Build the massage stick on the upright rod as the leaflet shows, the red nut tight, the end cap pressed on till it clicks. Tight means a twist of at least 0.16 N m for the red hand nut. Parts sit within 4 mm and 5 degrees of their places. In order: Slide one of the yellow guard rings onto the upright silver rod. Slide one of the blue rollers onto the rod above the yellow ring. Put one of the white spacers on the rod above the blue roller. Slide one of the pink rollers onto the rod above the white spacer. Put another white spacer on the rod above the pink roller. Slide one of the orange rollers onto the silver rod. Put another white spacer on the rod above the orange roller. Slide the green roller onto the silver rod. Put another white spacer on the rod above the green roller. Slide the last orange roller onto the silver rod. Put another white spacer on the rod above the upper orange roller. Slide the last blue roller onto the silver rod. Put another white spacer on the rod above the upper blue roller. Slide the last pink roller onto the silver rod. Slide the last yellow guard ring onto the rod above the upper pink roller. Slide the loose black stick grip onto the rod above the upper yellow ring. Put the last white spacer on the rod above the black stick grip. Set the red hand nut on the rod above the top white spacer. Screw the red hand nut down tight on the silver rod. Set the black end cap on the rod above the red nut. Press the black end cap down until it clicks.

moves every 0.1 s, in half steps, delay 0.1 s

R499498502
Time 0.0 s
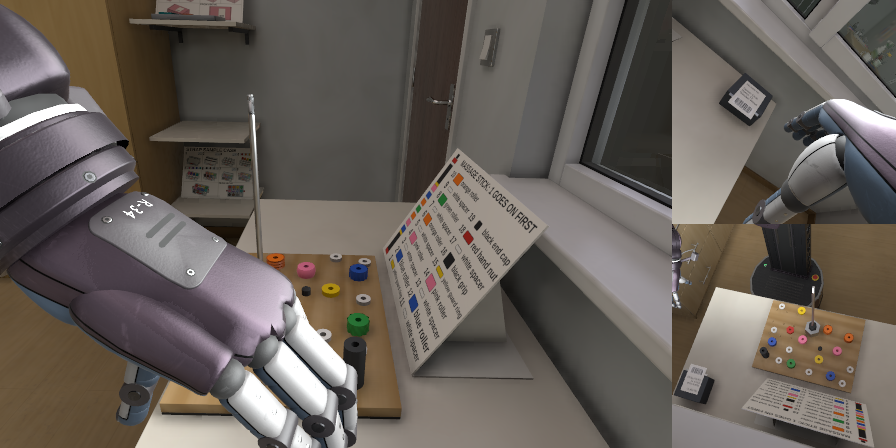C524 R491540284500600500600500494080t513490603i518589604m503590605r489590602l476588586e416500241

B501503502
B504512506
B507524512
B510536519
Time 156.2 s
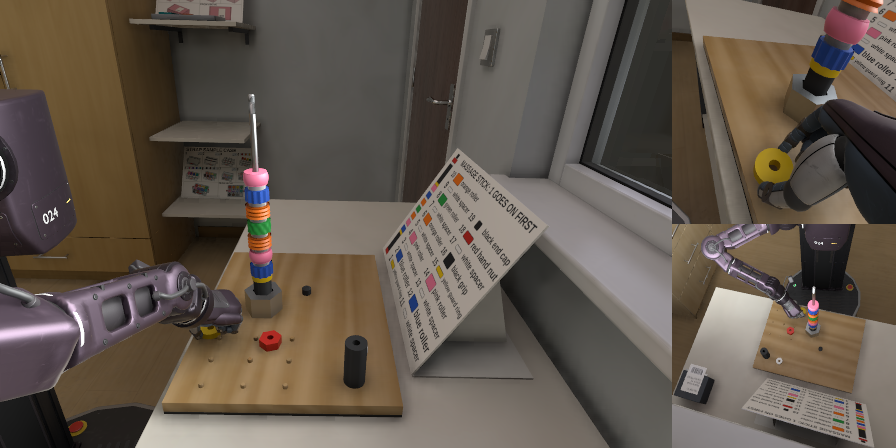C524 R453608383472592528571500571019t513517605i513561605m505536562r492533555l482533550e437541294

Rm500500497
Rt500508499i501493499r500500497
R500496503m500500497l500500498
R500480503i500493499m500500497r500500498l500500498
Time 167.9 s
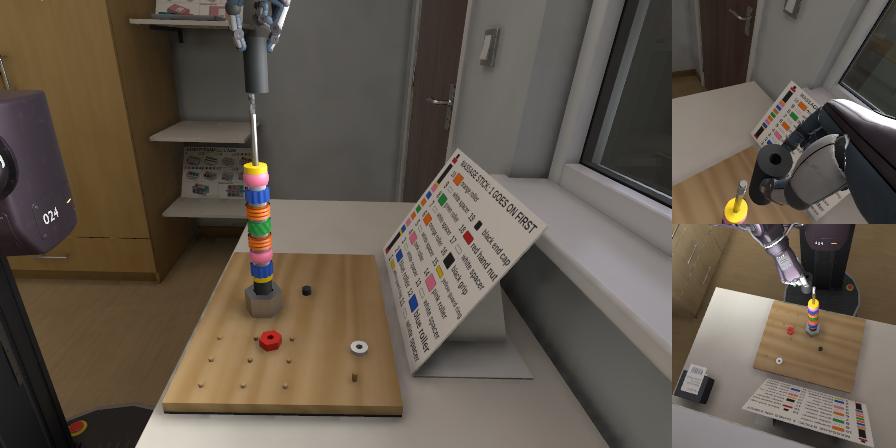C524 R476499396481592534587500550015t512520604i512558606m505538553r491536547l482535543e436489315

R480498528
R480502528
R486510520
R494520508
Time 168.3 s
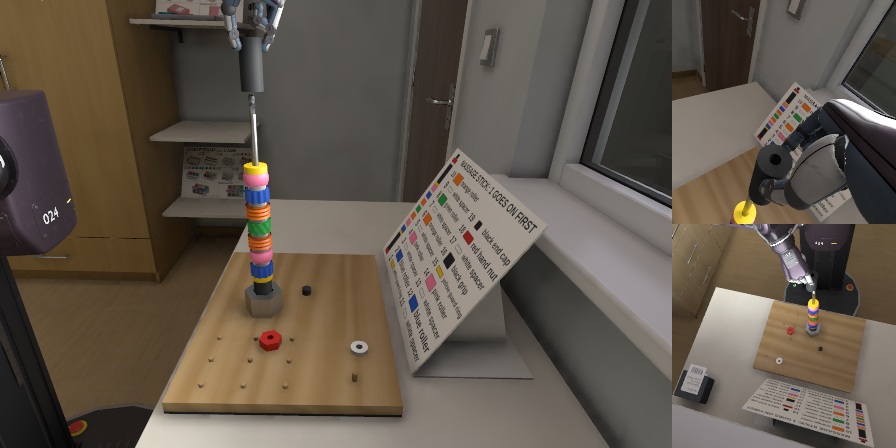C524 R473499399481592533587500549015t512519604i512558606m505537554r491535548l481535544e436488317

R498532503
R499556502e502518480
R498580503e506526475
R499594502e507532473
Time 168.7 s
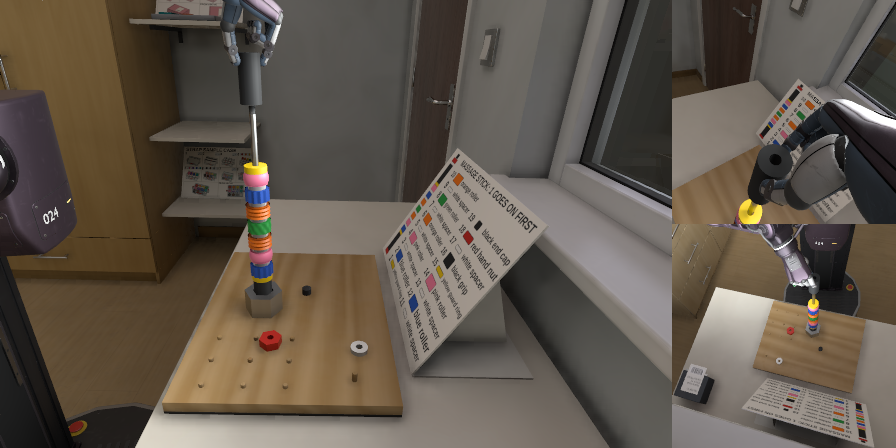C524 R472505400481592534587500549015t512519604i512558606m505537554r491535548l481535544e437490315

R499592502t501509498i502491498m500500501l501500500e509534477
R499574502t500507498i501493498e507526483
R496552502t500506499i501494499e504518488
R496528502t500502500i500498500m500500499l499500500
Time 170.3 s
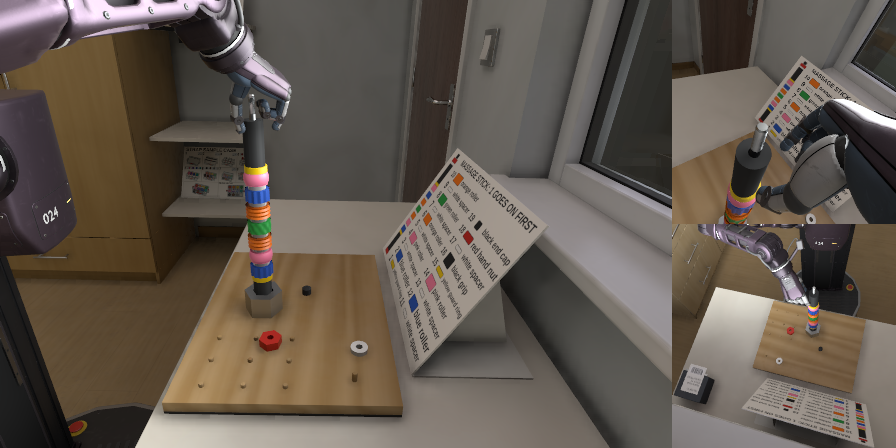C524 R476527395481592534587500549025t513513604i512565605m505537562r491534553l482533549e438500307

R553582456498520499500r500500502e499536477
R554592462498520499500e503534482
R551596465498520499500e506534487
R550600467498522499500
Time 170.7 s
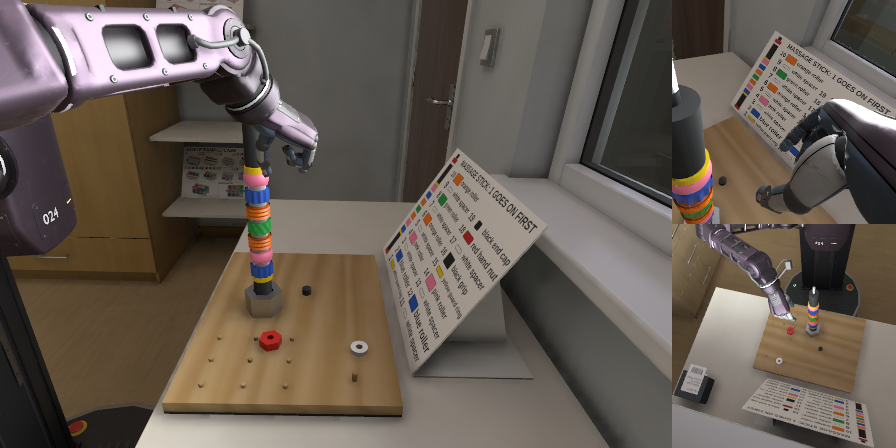C524 R487541386485592535592500538025t513513604i512565605m505537562r491534555l482533550e438507303

R549602469498522499500
R548602470498522499500
R545600471498520499500
R546602473500520500500e518538505
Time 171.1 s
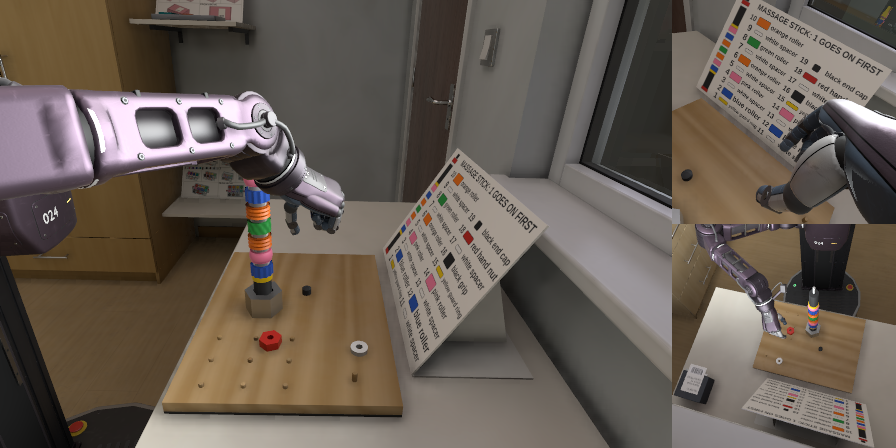C524 R497561379490593536597500525025t513513604i512565605m505537562r491534555l482533550e441515301

R546602473503520500500e520540509
R547602475503520500500e522544513
R545598475501520498500e525548517
R541594480500520500500
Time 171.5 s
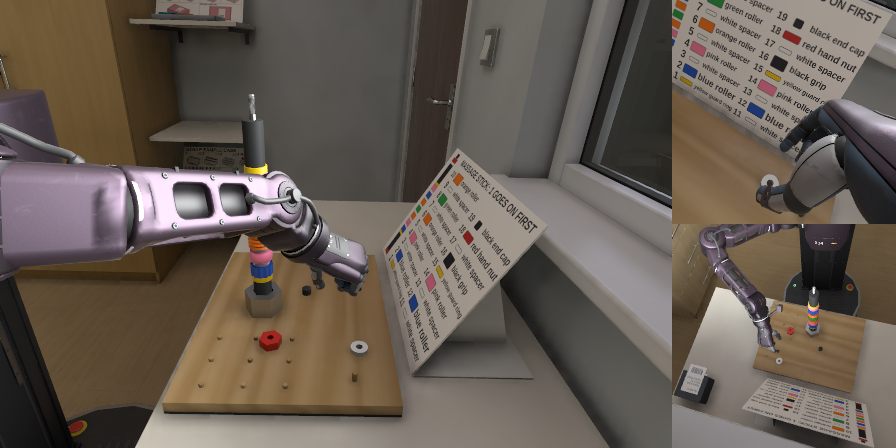C524 R507581374495592539599500512025t513513604i512565605m505537562r491534555l482533550e445523303

R535578485500516500500
R525560493501510498500
R514538498500506497500
hold
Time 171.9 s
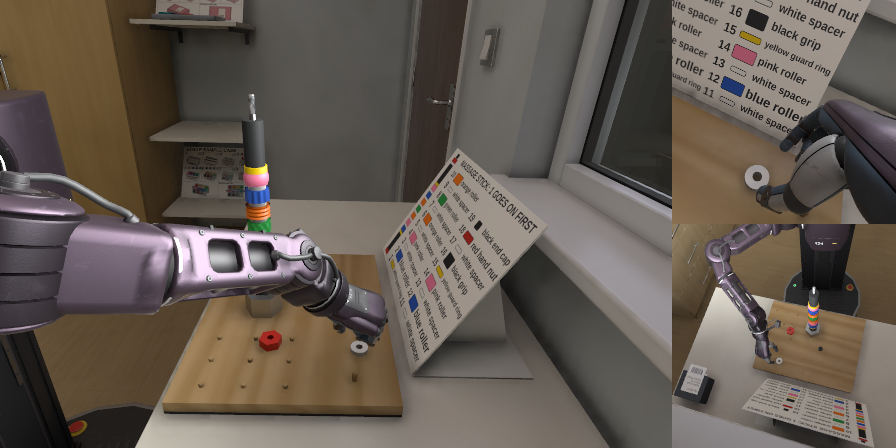C524 R514598371499592539600501501025t513513604i512565605m505537562r491534555l482533550e449531307

R499504502
hold
hold
hold
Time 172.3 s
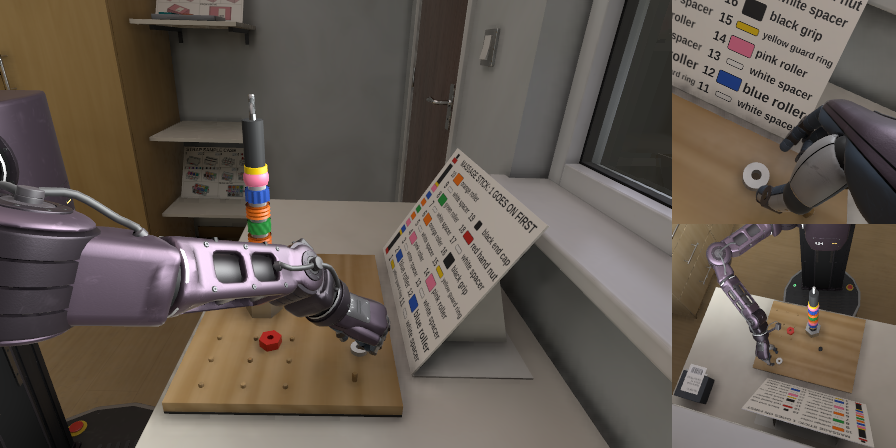C524 R515600370500592539600500500025t513513604i512565605m505537562r491534555l482533550e449533307

hold
hold
R498496503
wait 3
R497518508t500502500i500499500
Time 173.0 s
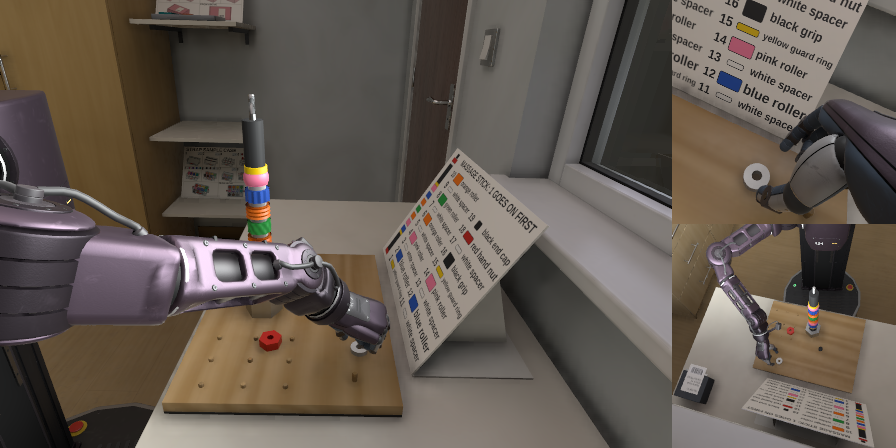C524 R515600371500592539600500500025t513513604i512565605m505537562r491534555l482533550e449533307

R498534513501502498500t500506500i500494500m500500499r500500499l500500498
R500542517500502497500t500502500i500498500m500500501r500499500l500500499
R500534514501502496500t500505499i501495499m500500499r500500499l501500498
R499522512t500504500i500495500m500500501r500500501l501500501
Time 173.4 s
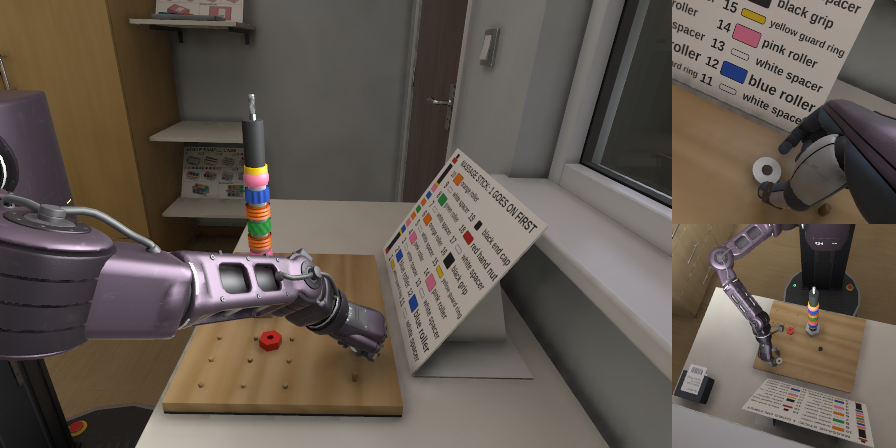C524 R515606373501592539600499499020t513517604i513562605m506537562r491534555l482533549e451537309

R497510508i500496500
Rt500503501i500497501l500500501
Rt500504500i500496500
Rt500504500
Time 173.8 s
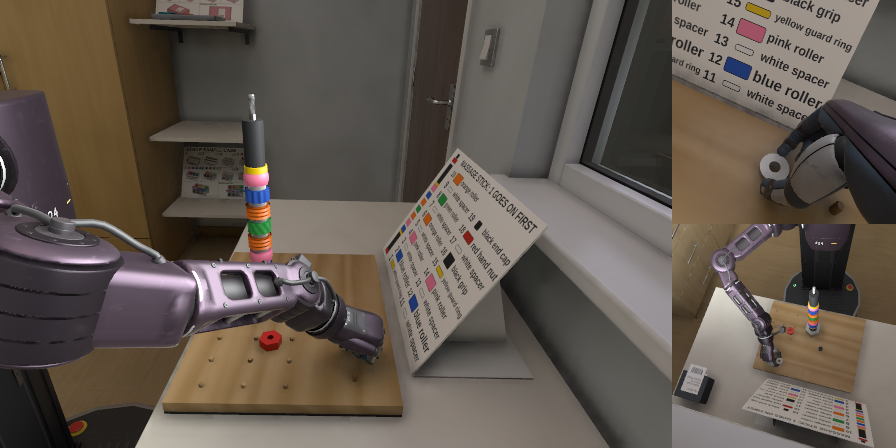C524 R515608374502592540600498499014t512520605i513558605m506537562r491534556l482533550e451540310

Rt500502500i500498500
Rt501506499i501495499m500500499r500500499l500500499
R497494500t501507498i501494498m500500497r500500497l501500498
R496476502t501508498i501493498
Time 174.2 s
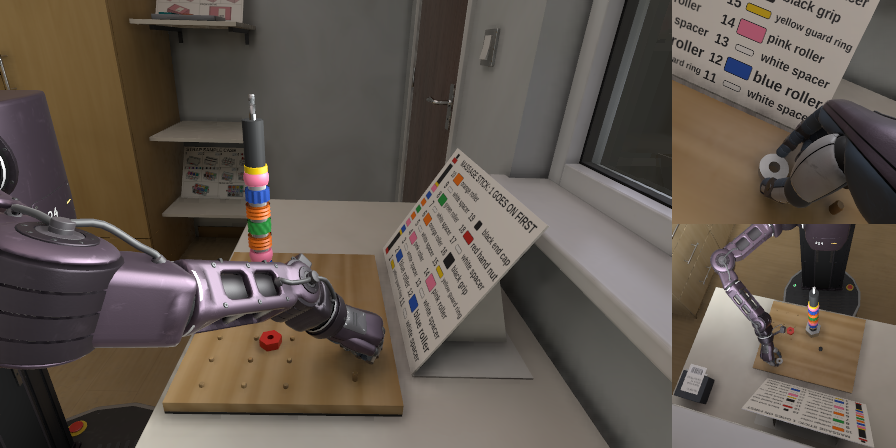C524 R514608374502592540600498499013t512521605i513556606m506537562r491534555l482533550e451540310

R491448506498496499500t500506499i500495499m500500497l501500498
R479420512500492500500t500505499m500500497r500500498l500500498
R467402519500486500500e486432485
R462394522500484500500r500501498l500501499
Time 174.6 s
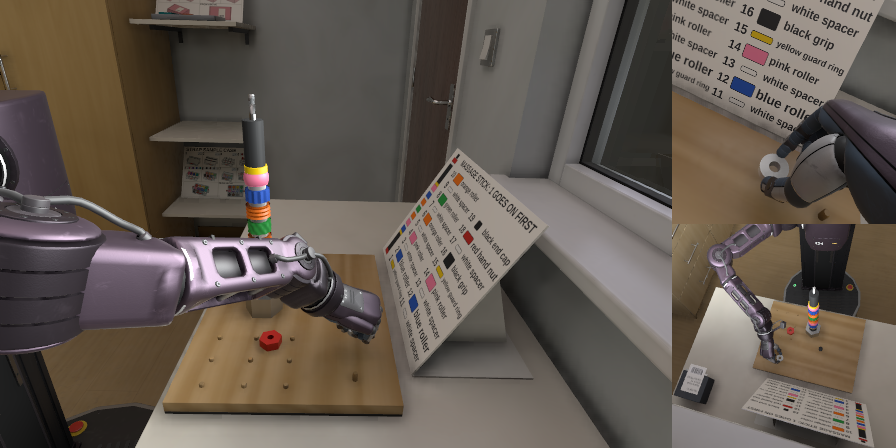C524 R512597375501592539600498502012t513522604i513557605m506537558r492534552l482533547e450535308

R460392526499482502500
R458392524500482503500
R458390524500480503500
R458392524500482503500i501494499e479446492
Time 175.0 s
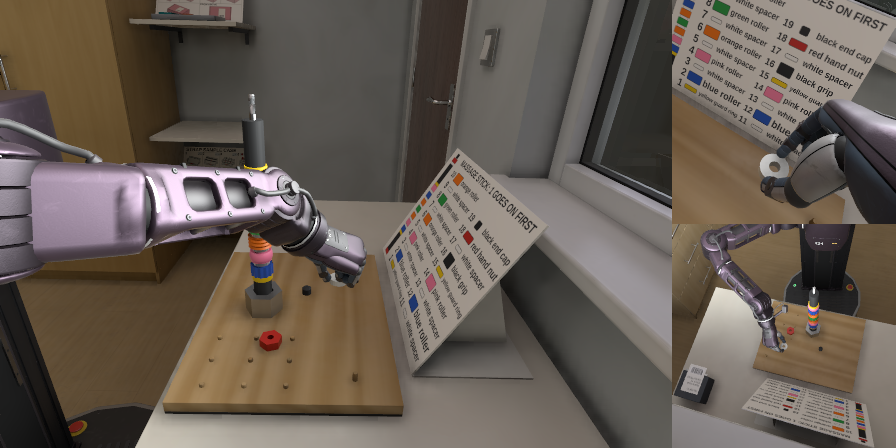C524 R504576380496592539599498514012t513522604i512556605m506537557r492535551l482534546e446522305

R459390527500482503500t500506499i501493499l500500499e481448496
R460392526499482502500m500500499r500500499e481454499
R461390524499480502500i501493498e482456502
R462392522499480502500t501506499i501495499
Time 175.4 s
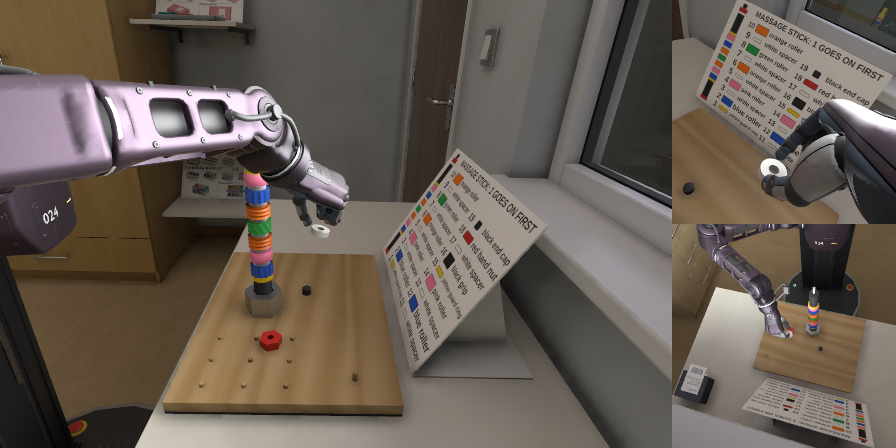C524 R497555384490592538597499526006t513525604i513552605m506537557r492535550l482534545e442512304

R461390524499480502500i500497499
R460392526500480500500t500501501i500500501m499500506r500499505l500499505
R457392526500482500500t499501501i499499501
R454394527500482500500e490458517
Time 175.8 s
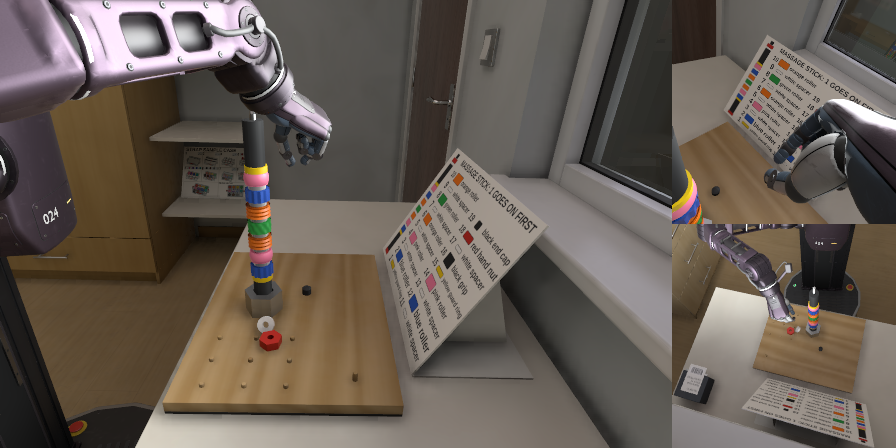C524 R489533388485592536592500538001t513529604i514549604m505536559r492534552l482533547e440505306

R452402527500484500500t500504500i500497500m500500502r500500502e489456519
R465434522500488500500t500504500i500496500
R482470512t500504500i500496500
Rt500504500i501496500
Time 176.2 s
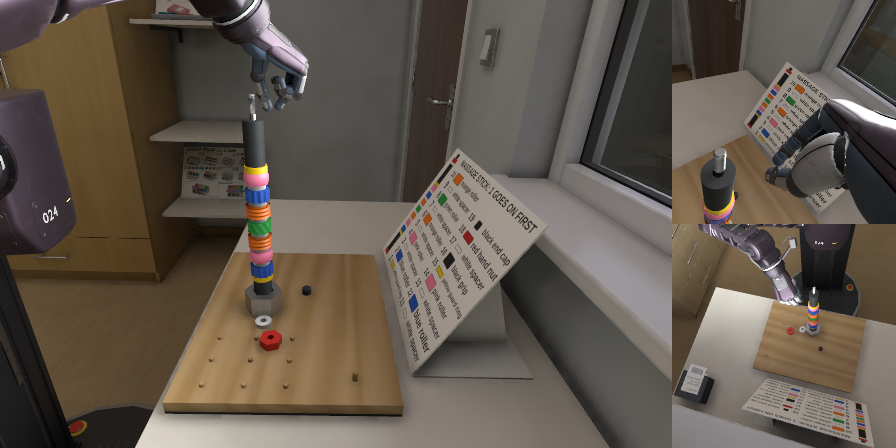C524 R481517393482592534588500547000t513532604i514546605m505536562r492534555l482533550e438497309

Rt500504500i501496500
R497502500t500496500i500503500
R492518497498502499500t500481500i499519500
R488540489497504498500t500480500i498522500
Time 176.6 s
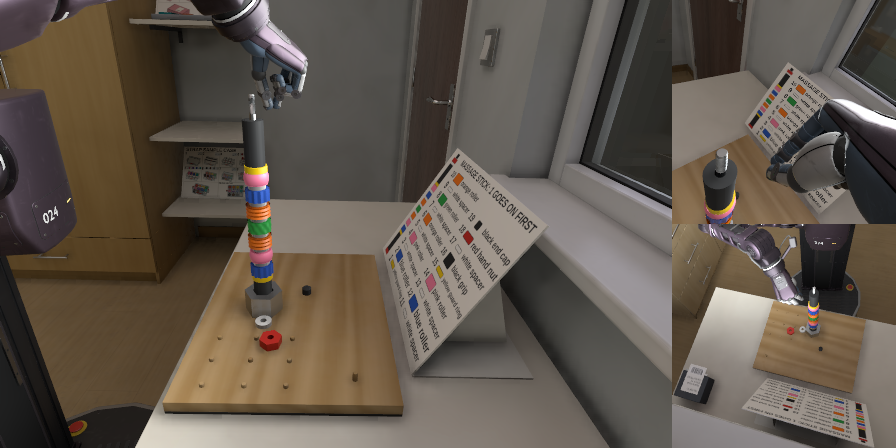C524 R481517392482592534588500547000t513532605i514545606m505536562r492534555l482533550e438497309

R488570486492510497500i499518499
R487594484491512496500i500508499
R488606489489514495500e497522480
R490608490489514495500e499518487
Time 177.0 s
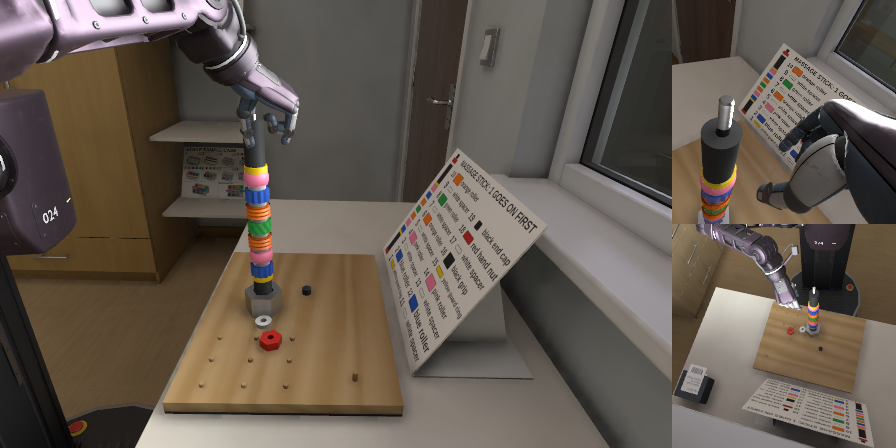C524 R479532389486594531591500541024t513514605i513565606m505536562r492534555l482533550e437501305

R489608492488514496500
R489610492488514496500
R490610493488516496500
R492610494488516496500
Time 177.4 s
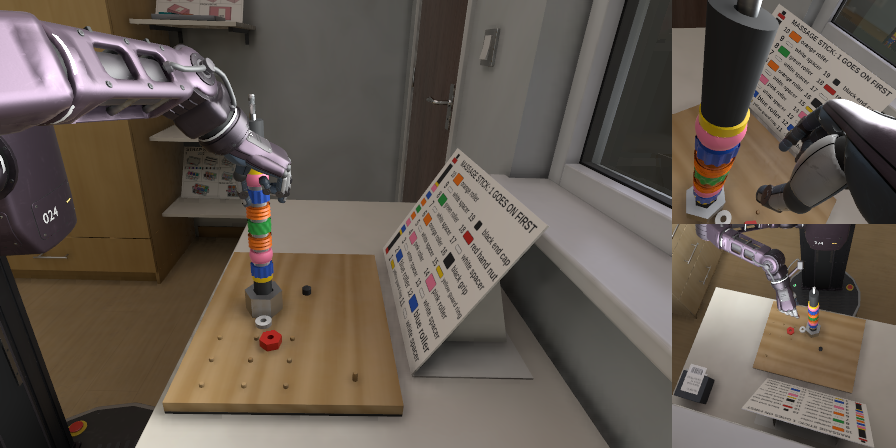C524 R477554387491596525595500532024t513513605i513565606m505536562r492534555l482533550e438505304

R490610500486516495500e539528528
R490610507483514496500e548530539
R488608514483514496500e555538554
R490608515485514497500e555550554
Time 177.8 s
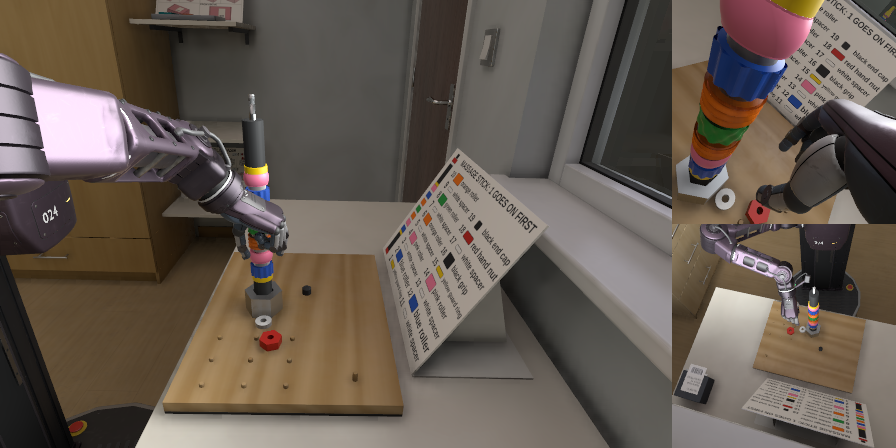C524 R475576387496599516597501522024t513513605i513565606m505536562r492534555l482533550e446511309

R492600511490512497500e546552550
R493590510492508497500e537552541
R495568507
R497546505498502499500
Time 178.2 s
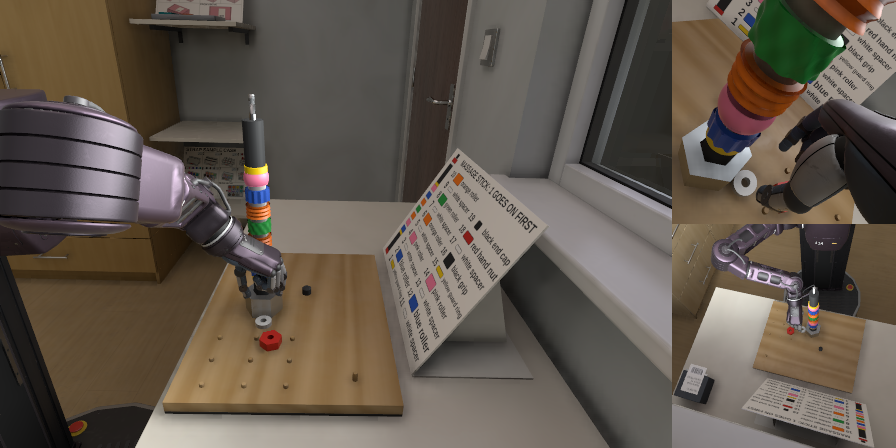C524 R474595389498600509599500516024t513513605i513565606m505536562r492534555l482533550e455520319

R498524503498502499500
hold
hold
hold
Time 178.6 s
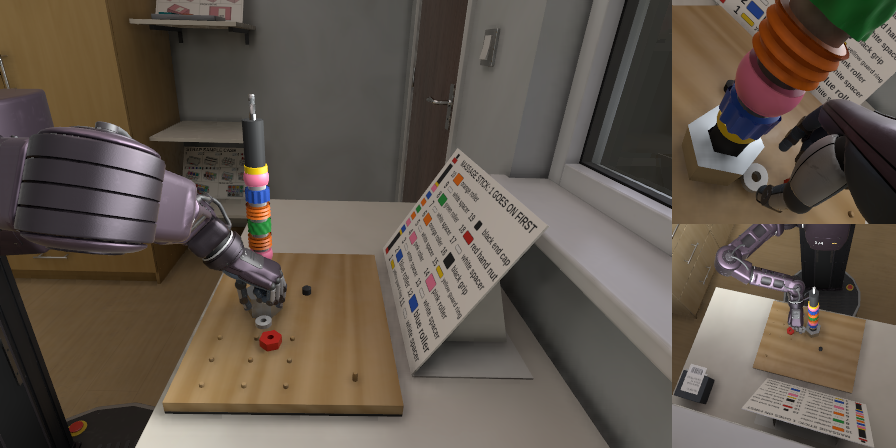C524 R474599389499600509599500514024t513513605i513565606m505536562r492534555l482533550e457525321

R498518503t500504499i500496499
R495536504501500498500t500507499i500493499m500500498r500500498l501500498
R497544505t500503500i500497500m500501500r500500499l501500500
R498536503500500497500t500505500i500496500m500500498r500500498l500501498e507524507
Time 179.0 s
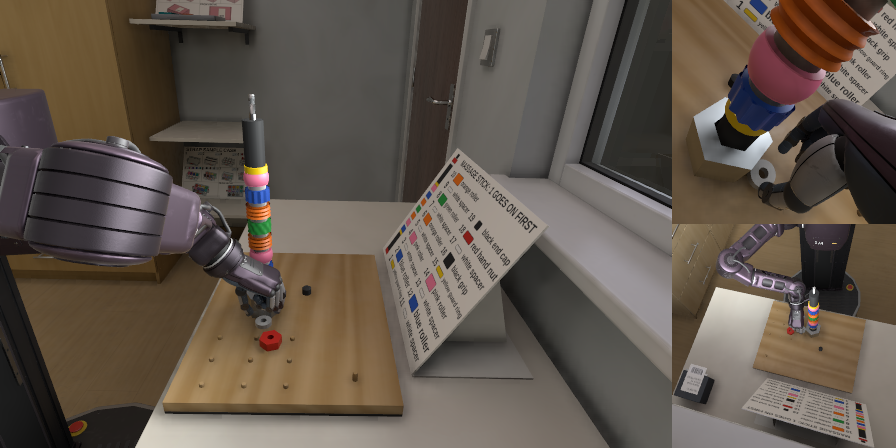C524 R474604389499600509599499514018t513518604i513560605m505536561r492534555l482533550e458528322

R498524503500500497500i499497500m500500501r500500501l500500501e506512509
R498512503i499495500e502510504
R499504502t500503500i500496500e500504500
Rt500503500i500495500
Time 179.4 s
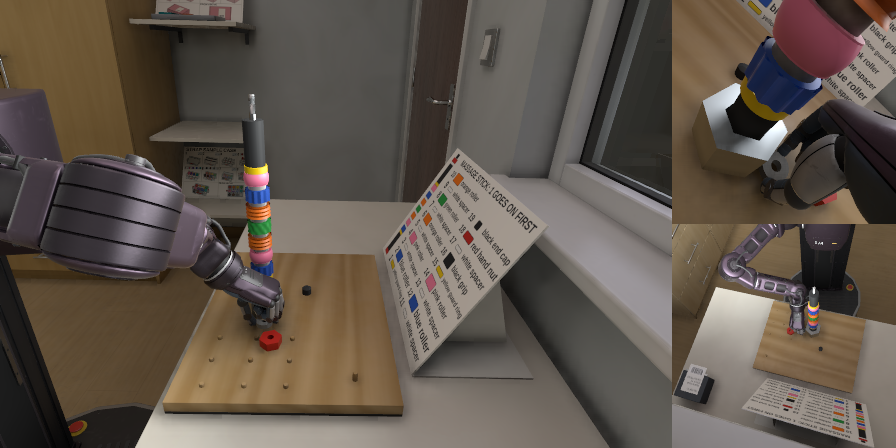C524 R474608390501600509599498514014t512520604i512558605m505536562r492534555l482533550e459532324

Ri501496499
Rt500505499i501495499m500500498r500500498l500500498
Rm500500497l501500498
R500496500t500507499i500494499r500500497
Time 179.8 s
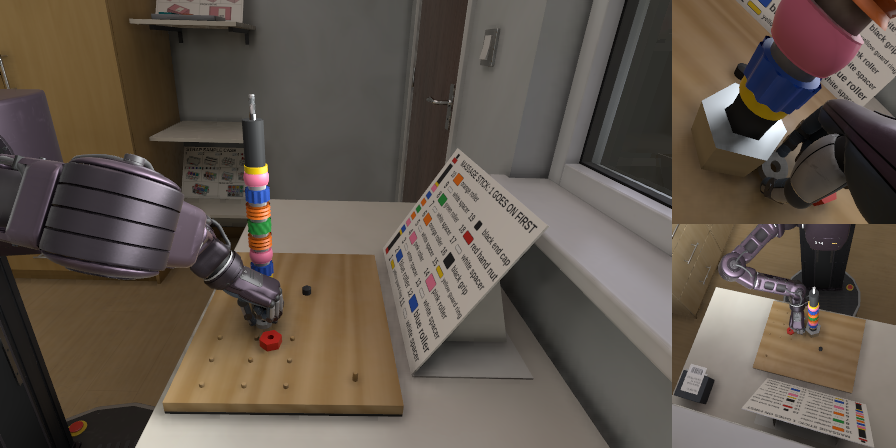C524 R474608390501600509599498514013t513521604i513556605m505536561r492534554l482533549e459532323

R498482496m500500497l501500498
R499462492500498500500m500500497r500500498l500500498
R499440484500496500500
R501422478500492500500e470442456
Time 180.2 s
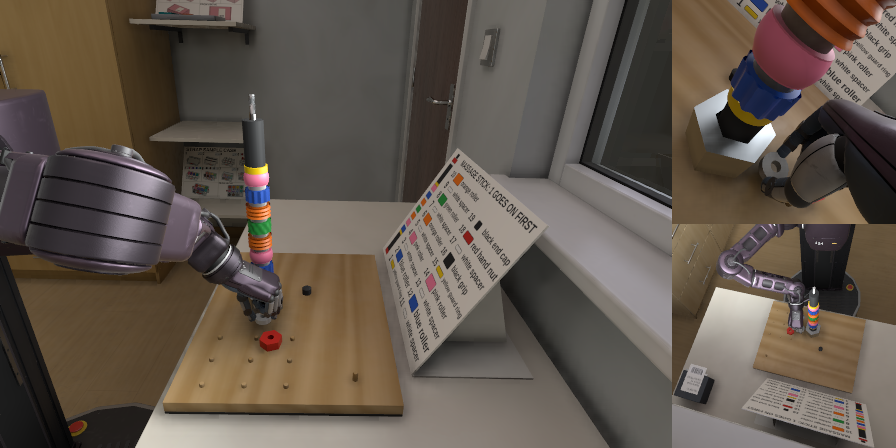C524 R474603388500600509599498515012t512522605i512556606m505537557r492534552l483533547e458530322

R500406473500490500500i501493498m500501499r500501498l500501499e458430446
R500396468500488500500e445432436
R500390468500486503500e436450431
R499388470500486503500e436462438
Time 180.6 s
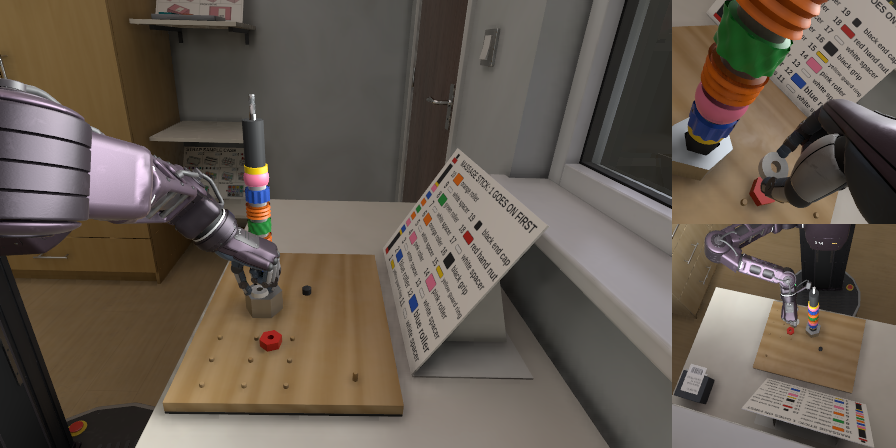C524 R474585382500600509598498522013t512521605i512556605m505537556r492534550l482533546e450517312

R500384476500486503500e439462447
R502386484500486500500e447456465
R502384497499486502500
R500386510499486502500
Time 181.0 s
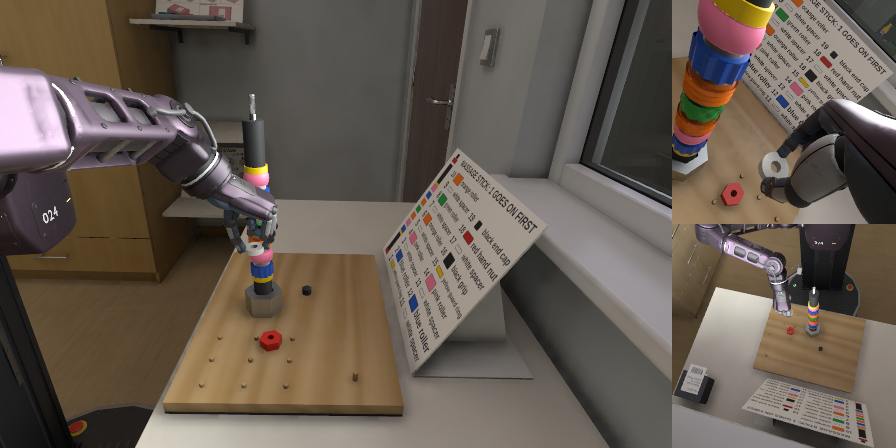C524 R474563378498600510595499531013t512521605i512556605m505537556r492534550l482534546e438509301

R498386520499488502500
R498388528499488502500
R496388527499486502500e483444525
R494386525500486500500e482444526
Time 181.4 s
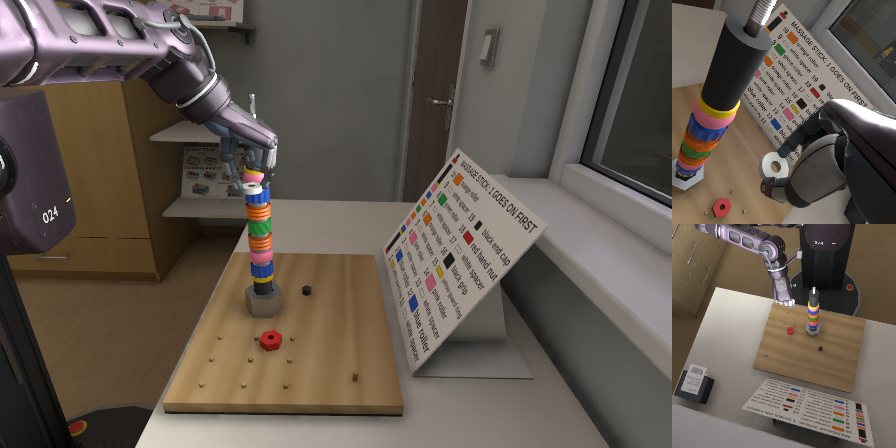C524 R474540382496600509592500539013t512521605i512556605m505537556r492534550l482534546e434500303

R495386528498486499500e486450530
R499392536498488499500e498456540
R503410548500490500500e506458551
R505430555500492500500
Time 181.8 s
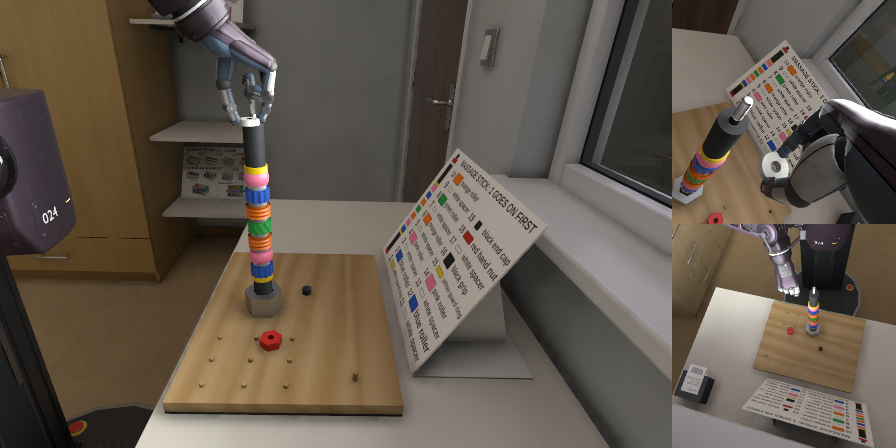C524 R474519387496600508588500547013t512521605i512556605m505537556r492534550l482534546e432490309

R506456551
R507476539
hold
hold
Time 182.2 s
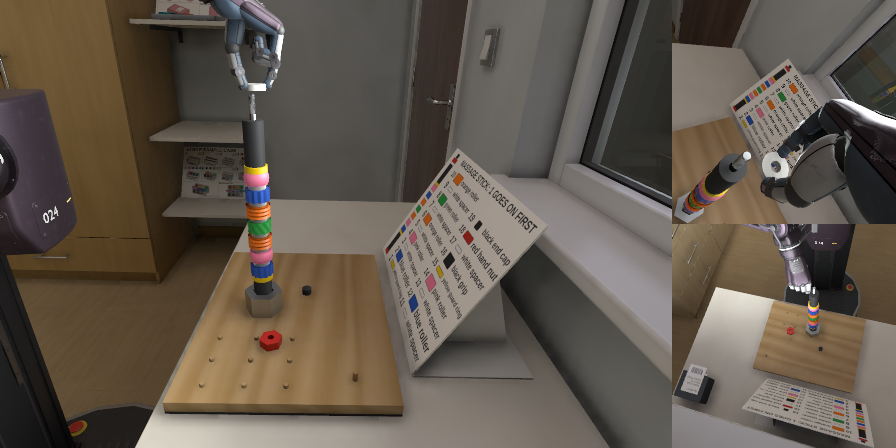C524 R475510396495600507587500550013t512521605i512556605m505537556r492534550l482534546e434484319

R499500502
hold
hold
hold
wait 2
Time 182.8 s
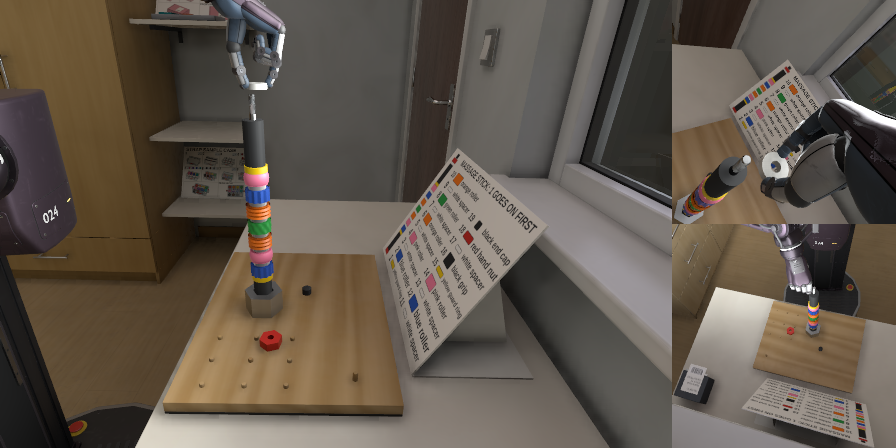C524 R475510396495600508587500550013t512521605i512556605m505537556r492534550l482534546e434484319

R499500502
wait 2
R488500516
R480502528
R480506532
R487512522
R492516511t502507498i501495499l500501499
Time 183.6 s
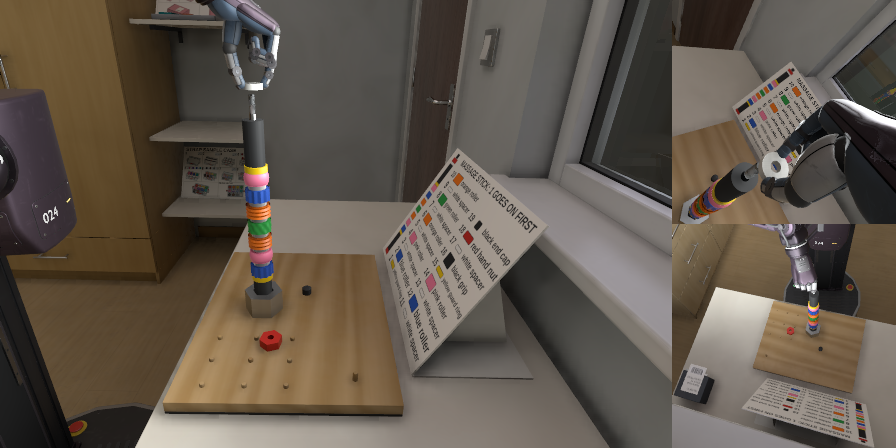C524 R473511400496600508587500550013t512521605i512556605m505537556r492534550l482534546e435483322

R497518505
R499518502505500503500
R500516500511500505500
R501512498519500511500
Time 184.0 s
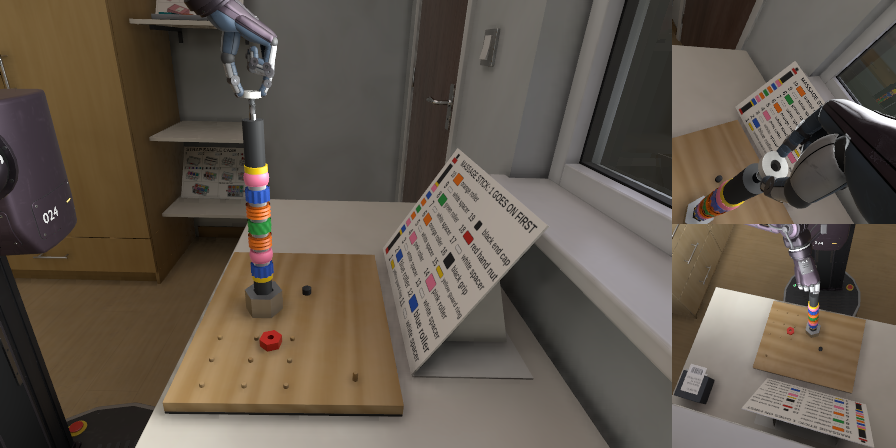C524 R472514401495600509587500550012t513522604i513556605m505537556r492535550l482534545e435483322

R502508497526500516500e503528468
R502504497532500518500
R500506497533500519500t500506499i501494499
R500506497532500518500
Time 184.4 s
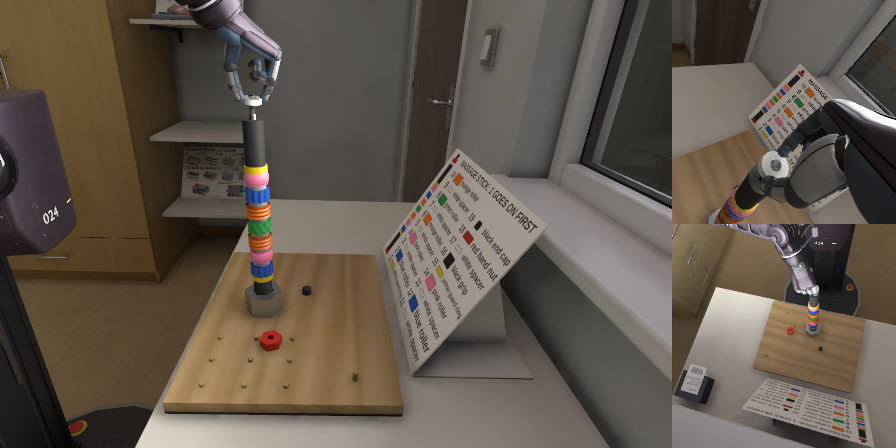C524 R472516401486596524587500550012t513522604i513557605m505537556r492535550l482535545e436489316

R501508498524500515500
R500508500507500505500
R498512503491500496500
R495520507487500494500
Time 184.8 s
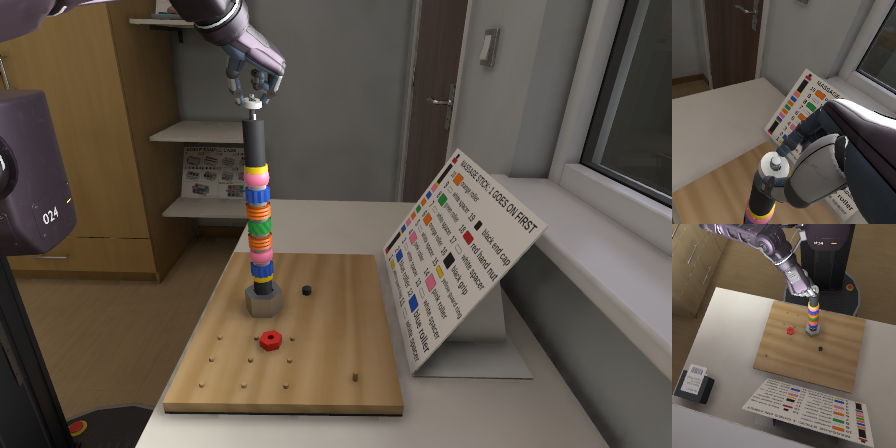C524 R472517401477589539587500550012t513522604i513557606m505537556r492535550l482535545e438495311

R497528505t500505499i500495499
R499524502t500502500i500498500
R500512500t500499500i500501500
Rt500497500i500503500
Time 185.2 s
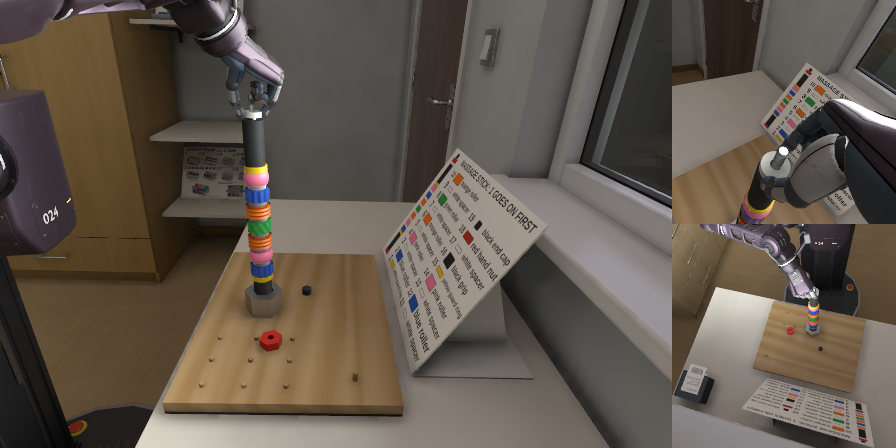C524 R472522401480592534587501550013t513522604i513557606m505537556r492535550l482535545e438495312

R498500503t500495500i500505500
Rt500493500i500507500m500499503r500500502l500500501
Rt500496500i500504500m500499504r500500503
Rm500500505l501498503
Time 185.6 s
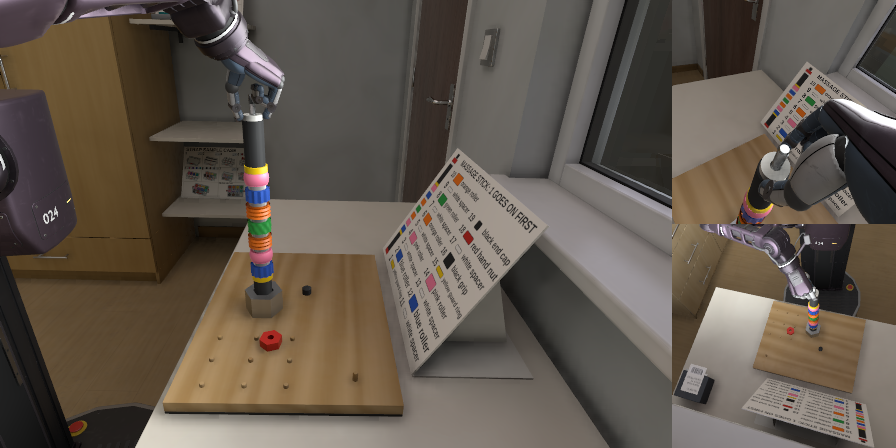C524 R472522401480592534587501550020t513517604i513562606m505537556r492534550l482535545e438495311

R502498497m500500504r500500503
R509492484l500499503
R518492468t500494500i500506499l500500502
R523502453500498500500r500500502e491520471
